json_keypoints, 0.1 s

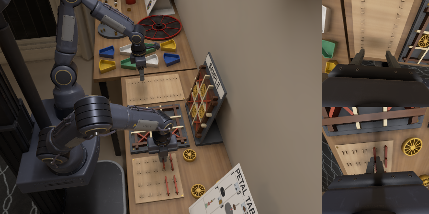R 443 -195 43, 0 1 -100, 100 0 0, 5. L 401 274 112, 0 0 -100, 4 -100 0, 64. Base. Camera 372 -904 1073, 7 69 -72, 99 -13 -3
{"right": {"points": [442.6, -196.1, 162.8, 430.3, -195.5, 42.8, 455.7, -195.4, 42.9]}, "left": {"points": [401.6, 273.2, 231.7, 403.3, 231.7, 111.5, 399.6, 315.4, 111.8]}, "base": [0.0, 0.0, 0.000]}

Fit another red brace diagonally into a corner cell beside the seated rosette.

{"right": {"points": [434.7, -161.5, 182.2, 425.0, -161.9, 62.2, 444.9, -159.7, 62.3]}, "left": {"points": [401.3, 273.2, 231.8, 403.0, 231.7, 111.7, 399.3, 315.4, 111.9]}}
